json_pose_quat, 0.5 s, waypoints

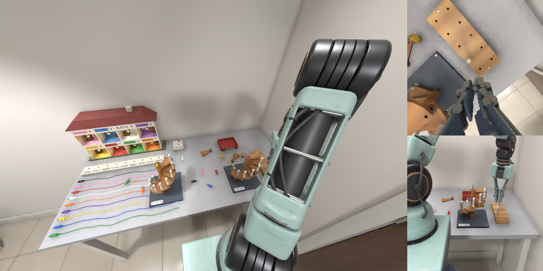R 363 -327 143, -1 1 -100, -45 -89 0, 8. Base. Camera 2 118 729, 73 -15 -67, -21 -98 0
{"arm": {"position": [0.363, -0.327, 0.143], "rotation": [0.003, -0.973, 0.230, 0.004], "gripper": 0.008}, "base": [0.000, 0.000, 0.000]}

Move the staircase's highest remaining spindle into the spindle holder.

{"arm": {"position": [0.358, -0.340, 0.116], "rotation": [0.000, -0.973, 0.229, 0.002], "gripper": 0.000}}
